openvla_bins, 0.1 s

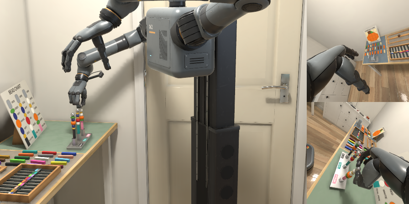R -356 29 1991, 3 98 18, -35 18 -92, 3, tips 17 31 107, 25 58 108, 6 44 65, -13 41 58. L -188 -102 1164, -4 97 22, 93 -5 37, 96, tips 17 13 122, 29 -106 123, 6 -107 125, -18 -107 121. Base. Camera 639, -2 -97 -23

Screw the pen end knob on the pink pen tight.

128 128 129 130 163 137 0 128 128 128 128 128 128 128 128 128 128 128 128 128 128 128 128 128 128 255 128 128 128 128 128 128 128 128 128 128 128 128 128 128 128
